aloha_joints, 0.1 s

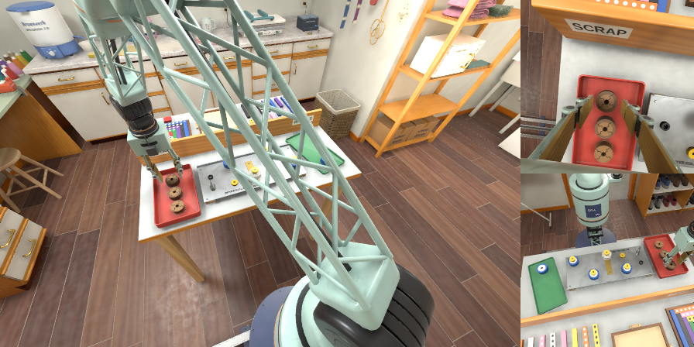R joints -28 44 103 0 33 29, 716 369 39, 1 0 -100, 0 -100 0, 70. Torso joints 143. Camera 52 184 707, 61 -22 -76, -33 -94 0
[-0.494, 0.766, 1.796, -0.003, 0.575, 0.500, 0.40, 0.143]

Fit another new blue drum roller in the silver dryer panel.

[-0.476, 0.702, 1.804, -0.002, 0.635, 0.480, 0.42, 0.143]
